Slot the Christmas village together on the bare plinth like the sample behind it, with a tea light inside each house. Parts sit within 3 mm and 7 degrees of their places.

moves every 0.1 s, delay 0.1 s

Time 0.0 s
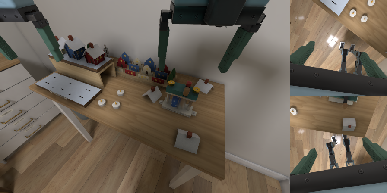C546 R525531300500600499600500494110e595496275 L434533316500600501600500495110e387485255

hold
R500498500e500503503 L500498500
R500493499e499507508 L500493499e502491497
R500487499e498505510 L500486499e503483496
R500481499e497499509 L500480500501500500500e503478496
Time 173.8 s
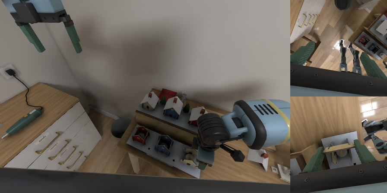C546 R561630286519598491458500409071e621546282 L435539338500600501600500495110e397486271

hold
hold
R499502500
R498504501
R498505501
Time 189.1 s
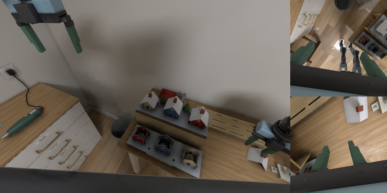C546 R615621293499600500573500431046e647546226 L435539338500600501600500495110e397486271

R552500518500506499500
R551500520500506500500
R550500521500506500500
R550501522500506499500
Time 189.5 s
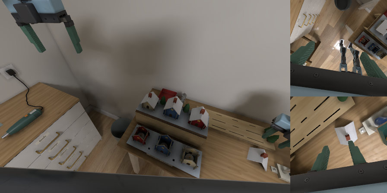C546 R638621300499600500566500425046e647545227 L435539338500600501600500495110e397486271

R547508521500506499500e497494526
R541517519501506500500e495496528
R530522514501505499500e495502524
R514524506500503499500
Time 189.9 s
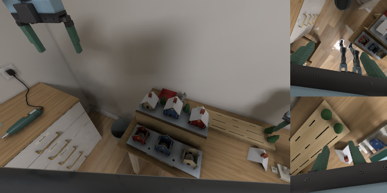C546 R658624309499600500559501419046e646544238 L435539338500600501600500495110e397486271

R504517501
R501506500
hold
hold
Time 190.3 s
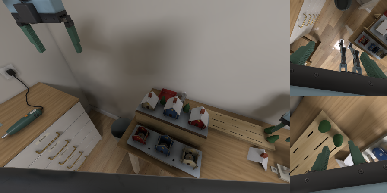C546 R662631310500600500557500418046e645545242 L435539338500600501600500495110e397486271

R499510501
R499519501
R499525500
R499526500
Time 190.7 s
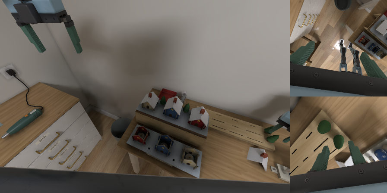C546 R662635311500600500557500418046e644546244 L435539338500600501600500495110e397486271

R499524500
R500520500
R500512500500500501500
R500504500
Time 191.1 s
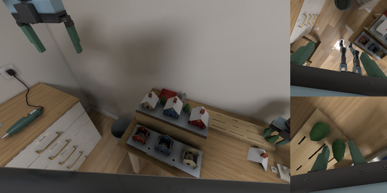C546 R662646311500600500557500418046e643550249 L435539338500600501600500495110e397486271

R500500500500500500500
R500500500500500499480
hold
R500500500500500500500
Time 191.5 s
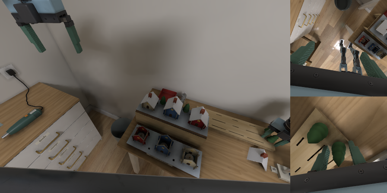C546 R662647311500600500557500418044e642550249 L435539338500600501600500495110e397486271

hold
hold
R500500500500500500494
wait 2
R500490500
R500478500
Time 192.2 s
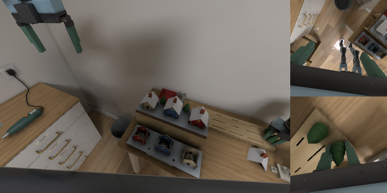C546 R662647311500600500557500418031e642550249 L435539338500600501600500495110e397486271

R497464500500503500500
R493455498500507500500
R486451497500508500500
R477454495500508500500
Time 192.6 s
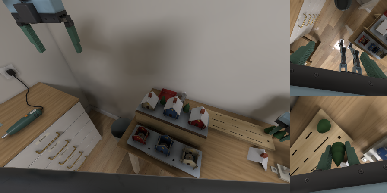C546 R660632311500600500553500415031e645546242 L435539338500600501600500495110e397486271

R466461493500509500500
R458469492500509500500
R453478491499508500500
R449486490499509500500
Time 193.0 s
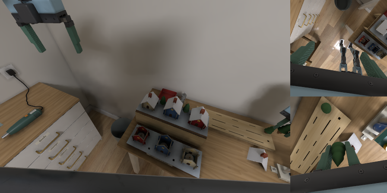C546 R647615308501600501541500409031e647544233 L435539338500600501600500495110e397486271

R447494490500509500500
R446498490500509501500
R446500489500508501500e500495508
R446500489500508501500
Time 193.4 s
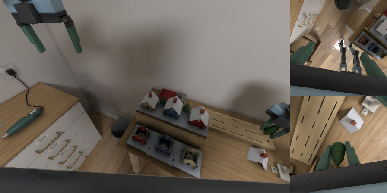C546 R624611303502600500529500404031e647544232 L435539338500600501600500495110e397486271

R446499490500509500500
R446501490500509500500
R446501490500509501500
R446500490500509501500
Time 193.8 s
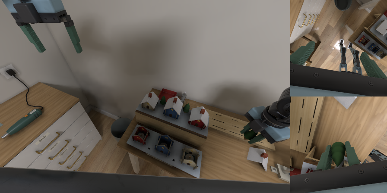C546 R600611299503600500517500401031e645541239 L435539338500600501600500495110e397486271

R446500491500508500500e486490541
R446500492500508500500e482489545
R446500493500509501500e475490548
R446500494499509501500
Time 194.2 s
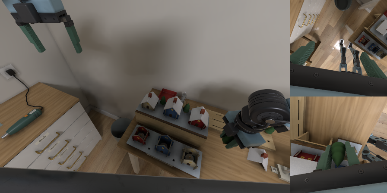C546 R577611294503600500504500400031e639537257 L435539338500600501600500495110e397486271

R445500497499509500500
R445500499500509500500
R445500502500509501500e455497545
R445500504500509501500e451497541
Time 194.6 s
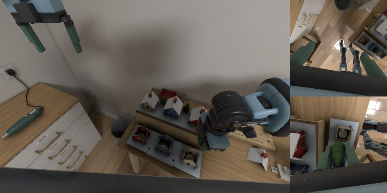C546 R553611293504600499491500400031e624535279 L435539338500600501600500495110e397486271

R446499507500509500500e449499537
R447501509500509500500e449502531
R448506511500508500500e449506526
R450512512500508500500e450510521
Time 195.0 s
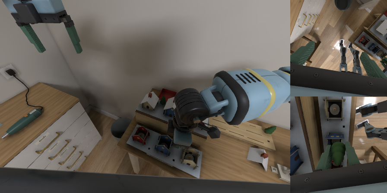C546 R530611296504600499477500403031e601535295 L435539338500600501600500495110e397486271

R457525511500509500500e456519516
R465536510500509501500e462525512
R477545506500508501500
R487547504501507500500
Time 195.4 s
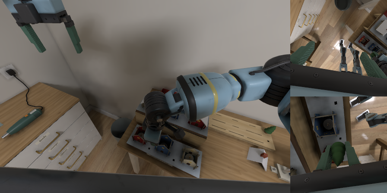C546 R511621301504600498465499406031e581542303 L435539338500600501600500495110e397486271

R494537503501505500500
R498526501500503500500
R501514500
hold
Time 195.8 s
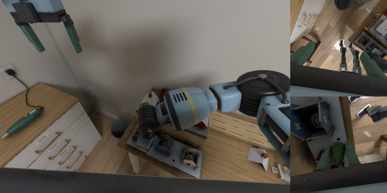C546 R507637302504600498457500410031e575552303 L435539338500600501600500495110e397486271

hold
R500500500
hold
R500503500
R501505501
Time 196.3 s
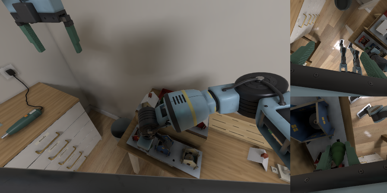C546 R507638302504600498457500410031e575553303 L435539338500600501600500495110e397486271

R501506501500500499500
R501505500
R500506499
R500506500
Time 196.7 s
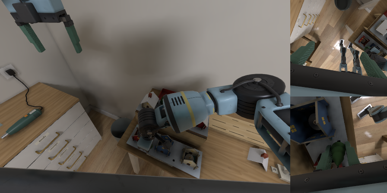C546 R507640302505600498457500410031e574555303 L435539338500600501600500495110e397486271

R500506500
R500505500
R500505500
R500505500
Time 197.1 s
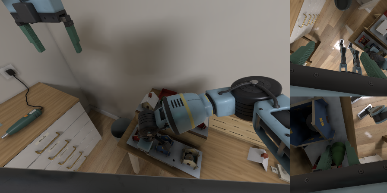C546 R507643302505600498457500410031e574556303 L435539338500600501600500495110e397486271

R500506500
R500506500
R500505500
R500503500
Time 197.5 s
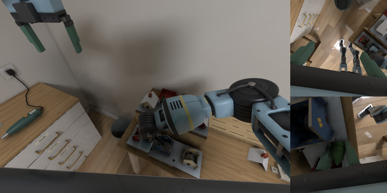C546 R507645302505600498457500410031e574558303 L435539338500600501600500495110e397486271

hold
hold
R500500500
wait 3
R500500500500500500511
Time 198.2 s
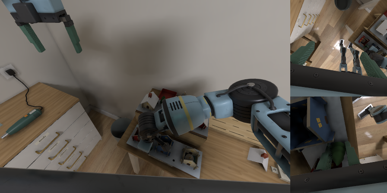C546 R507646302505600498457500410031e573558303 L435539338500600501600500495110e397486271

hold
hold
hold
R500499500
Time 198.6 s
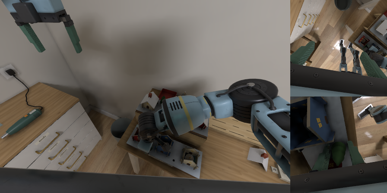C546 R507646302505600498457500410042e573558303 L435539338500600501600500495110e397486271

R500492500
R500482500
R501469500
R505458499501500500504
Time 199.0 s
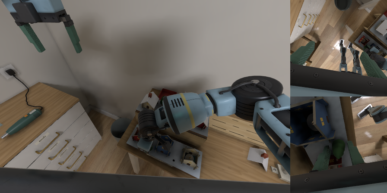C546 R507640302505600498457500410042e574556303 L435539338500600501600500495110e397486271

R513453496
R523456492
R536469489499500499500e536475491
R546484487
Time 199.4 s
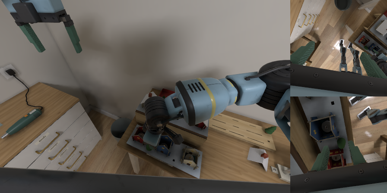C546 R515621299505600499457501410046e583544302 L435539338500600501600500495110e397486271

R551494485
R552499484
R553500484
R552500485e549495467
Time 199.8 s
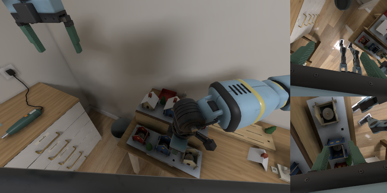C546 R537619293505600498457500410046e604540294 L435539338500600501600500495110e396486271

R553500488e548495462
R554500492e547497456
R554500497500500499500e544500451
R554499503e539500448
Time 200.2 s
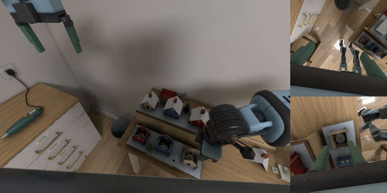C546 R560618288505600498457500410046e625538277 L435539338500600501600500495110e396486271

R553500509
R552501516
R549499523
R547499528
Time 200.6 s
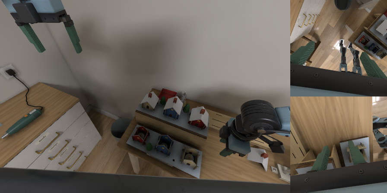C546 R582618293505600498457500410046e640539256 L435539338500600501600500495110e396486271

R543499533
R539500537e499496502
R537500540
R536499541
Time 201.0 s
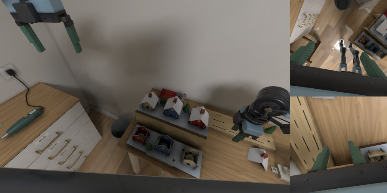C546 R601618307505600497457500410046e642539250 L435539338500600501600500495110e396486271

R535499541
R535500541501500499500
R534502540
R531505537
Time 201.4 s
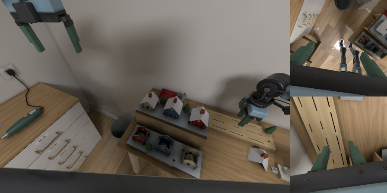C546 R616618325505600498457500410046e639539257 L435539338500600501600500495110e396486271

R523510528
R513513516
R506510506
R502504502
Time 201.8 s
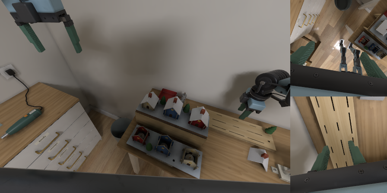C546 R625622335505600498457500410046e635541265 L435539338500600501600500495110e397486270

hold
hold
hold
B499497500
B498492500
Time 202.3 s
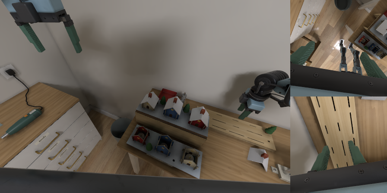C546 R625623336506600498457501410046e634542266 L435539338500600501600500495110e397486271

B496486500
B495480500
B494475501
B492472501
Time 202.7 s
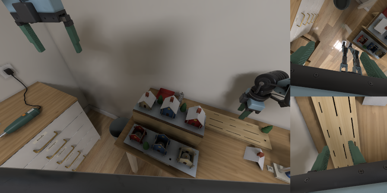C546 R625623336506600498457501410046e635542266 L435539338500600501600500495110e397486271

B491468501
B491466500
B491465500
B491464501
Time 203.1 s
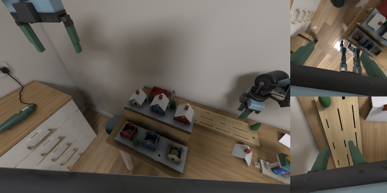C546 R625623336506600498457501410046e635542266 L435539338500600501600500495110e397486271

B491465501
B491468501
B492471500
B493475500
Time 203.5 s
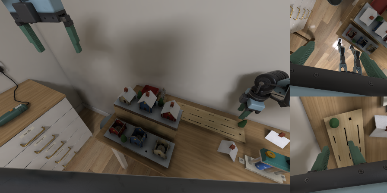C546 R625623336505600498457501410046e634542266 L435539338500600501600500495110e396486271

B494479500
B496485501
B498491501
B499496500
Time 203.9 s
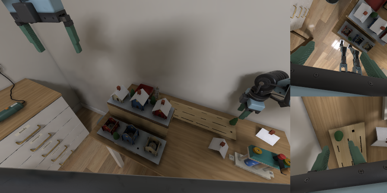C546 R625623336505600498457501410046e634542266 L435539338500600501600500495110e396486271

hold
hold
hold
hold
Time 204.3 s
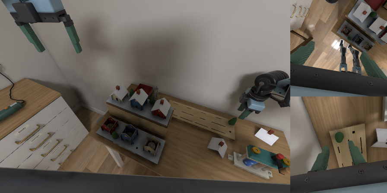C546 R625623336506600498457501410046e635542266 L435539338500600501600500495110e397486271

R502505499500500502500
R502509499501500503500
R502512499501501503500
R500511500501501503500
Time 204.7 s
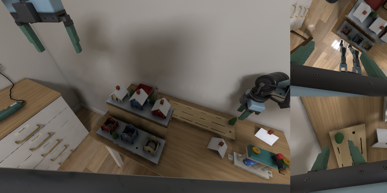C546 R625625335503600499457500410046e635543265 L435539338500600501600500495110e397486271

R500507500501500503500
R500502500
hold
hold
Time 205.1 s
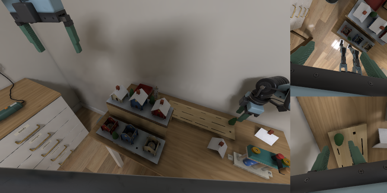C546 R625628335500600500457500410046e635544265 L435539338500600501600500495110e396486271

hold
hold
R499507500
R498515500
R499522500
